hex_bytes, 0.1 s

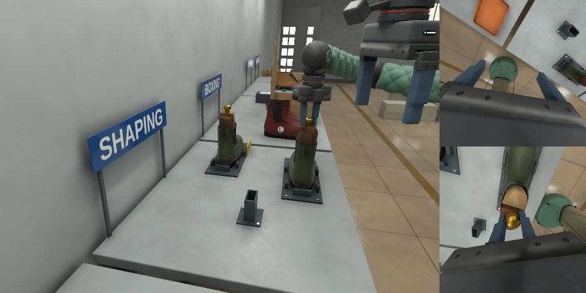R 292 261 918, 0 100 0, 97 0 22, 29. L 260 100 450, 0 100 0, -11 0 99, 110. Camera 502, 0 35 94, 100 0 0

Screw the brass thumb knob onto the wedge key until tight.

7FA7FD8008057FF949D94800800800800800800000
